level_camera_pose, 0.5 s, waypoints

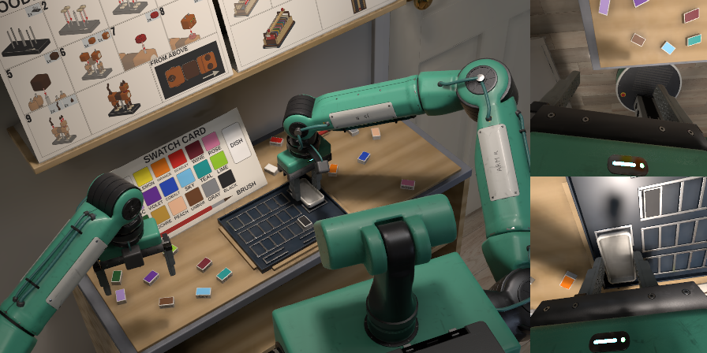R -13 1292 1283, 0 100 0, -83 0 -55, 43. L -326 1164 952, 0 100 0, 95 0 32, 110. Base. Camera 1331, -6 70 72, 100 8 0
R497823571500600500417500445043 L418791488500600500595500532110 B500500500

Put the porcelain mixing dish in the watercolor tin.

R497825571500600500417500445035
